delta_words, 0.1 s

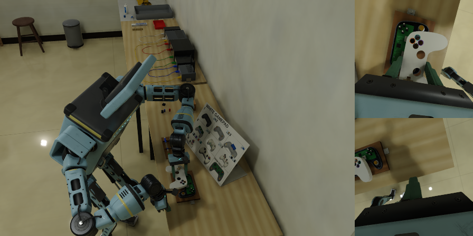R -18 1241 810, 35 93 4, 12 0 -99, 0. L 41 1301 1069, 8 93 -35, -98 1 -20, 57. Base. Camera 1364, 1 64 77, 100 -2 0

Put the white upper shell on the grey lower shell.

R right 0 L right 27 down 3 near 14 close 8 B500500500
